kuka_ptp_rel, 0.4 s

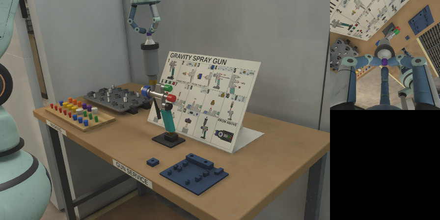R joints 4 11 84 0 77 157, 471 -39 1151, -1 -2 -100, -95 -32 2, 16, tips 0 -17 132, 13 7 132, -13 7 132. Torso joints 260. Base. Camera -192 -827 1268, 63 70 -35, 72 -69 -7

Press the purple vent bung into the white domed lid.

PTP_REL {A1 0.03, A2 -1.05, A3 -0.03, A4 0.01, A5 1.06, A6 -0.04}
GRIP(46.4)
SET_thumb({thumb_x 0.0, thumb_y -13.1, thumb_z 2.6})
SET_index({index_x 13.7, index_y 8.8, index_z 3.4})
SET_middle({middle_x -13.6, middle_y 8.7, middle_z 3.5})
